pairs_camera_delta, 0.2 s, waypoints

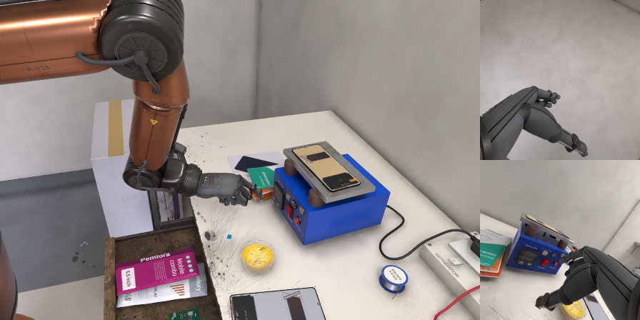R 6 82 772, 47 54 70, 88 -20 -44, 49, tips 13 -2 105, 12 81 105, 5 37 62, -9 33 56. L -748 -287 837, 57 -48 66, 80 51 -31, 81, tips 13 10 103, 18 -89 104, 3 -89 105, -11 -90 102. Camera 591, 2 -83 -56

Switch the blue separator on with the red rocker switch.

R: position x=-2 y=+5 z=+3 rotation rx=+0.1 ry=+1.9 rz=+0.1 grip=+1 thumb thumb_x=+0 thumb_y=+0 thumb_z=+0 index index_x=+0 index_y=+1 index_z=+0 middle middle_x=+0 middle_y=+0 middle_z=-1 ring ring_x=+0 ring_y=+0 ring_z=-1 | L: position x=+0 y=+0 z=+0
